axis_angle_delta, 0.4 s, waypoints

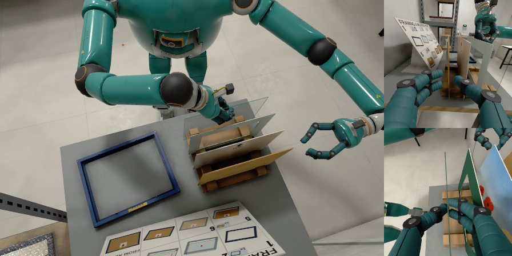R 497 133 199, -20 59 -78, 97 22 -8, 0, tips 0 -7 144, 12 6 145, -12 6 146. L 604 370 155, 24 -95 -19, -97 -24 1, 19, tips 0 19 146, 12 -18 146, -12 -18 146. Camera 852 1 858, -42 4 -91, 6 100 2

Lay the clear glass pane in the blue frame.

right position: 0.1 -1.0 3.2; rotation: 0.26 -0.95 -0.19 1.4; thumb: 0.0 2.1 -1.2; index: 0.0 -1.5 -0.8; middle: 0.0 -1.6 -0.8
left position: 0.0 0.0 0.0; gripper: 1.9; thumb: 0.0 0.0 0.0; index: 0.0 0.0 0.0; middle: 0.0 0.0 0.0
